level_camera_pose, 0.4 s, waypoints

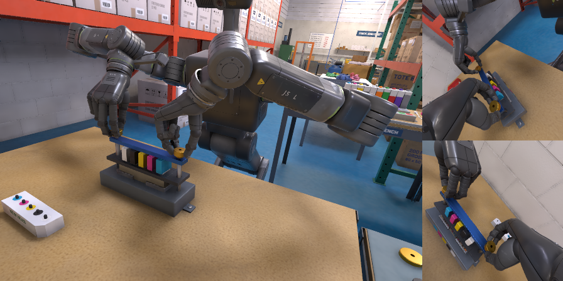R -215 217 551, -1 100 1, -12 0 -99, 20, tips 15 29 124, 24 64 125, 6 64 124, -10 40 62, -21 40 56. L -47 216 465, 1 100 -1, 84 -1 -54, 20, tips 15 -29 124, 24 -64 125, 6 -64 125, -10 -40 62, -21 -39 56. Base. Camera 1161, 3 38 93, 100 -9 0
R446554388499600501488500401020t500500500i500500500m500500500r500500500l500500500 L488554366501600499584499446020t500500500i500500500m500500500r500500500l500500500 B500500500

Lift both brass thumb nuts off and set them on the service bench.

R446554388500600500561501420005t501521493i498489497m499491496r500501496l500501497 L488554367500600500598500520005t503478493i499507498m500509496r500499496l500500497
